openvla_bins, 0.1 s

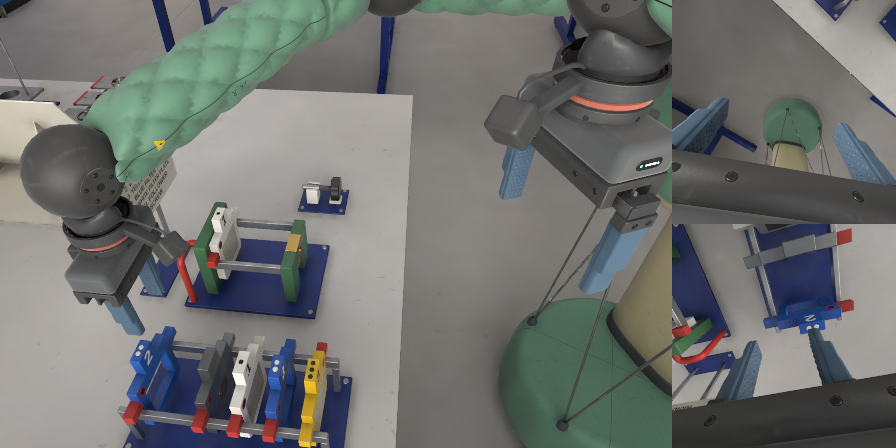R -238 101 599, 4 72 69, -14 69 -71, 50. L 186 3 419, 3 73 68, -29 -65 70, 110. Camera 674, -3 -73 -68

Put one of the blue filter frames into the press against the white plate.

127 134 126 128 128 128 117 128 128 128 128 128 128 255
